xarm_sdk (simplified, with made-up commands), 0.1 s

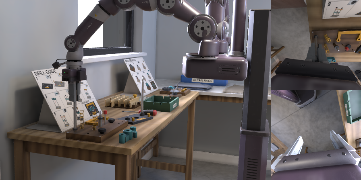R 52 -461 306, 0 0 -100, 96 -27 0, 94. L 553 275 164, 0 0 -100, -23 -97 0, 11. Base. Camera -136 1480 407, 33 -93 -15, -94 -34 2
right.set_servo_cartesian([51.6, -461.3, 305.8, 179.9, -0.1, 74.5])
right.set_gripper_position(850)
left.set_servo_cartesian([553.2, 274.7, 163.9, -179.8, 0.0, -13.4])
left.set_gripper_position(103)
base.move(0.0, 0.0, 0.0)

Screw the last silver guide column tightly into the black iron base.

right.set_servo_cartesian([51.1, -461.5, 305.7, 179.9, -0.2, 74.5])
left.set_servo_cartesian([552.9, 274.9, 182.1, -179.6, 0.1, -13.3])
left.set_gripper_position(4)
